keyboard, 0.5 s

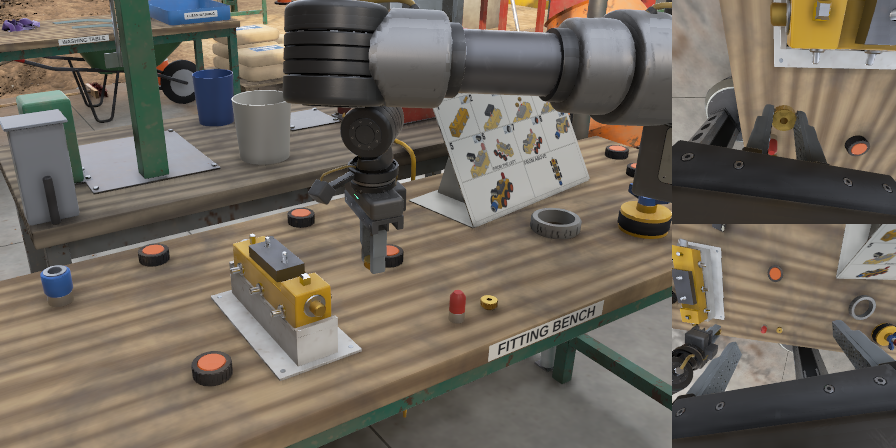R 149 200 1150, 0 100 0, 60 0 80, 110. L 49 483 906, 1 100 5, -33 -4 94, 25. Base. Camera 1448, -1 42 91, 100 1 0

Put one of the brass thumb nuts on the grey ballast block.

L> a38 r43 w14 q40 l2 x25
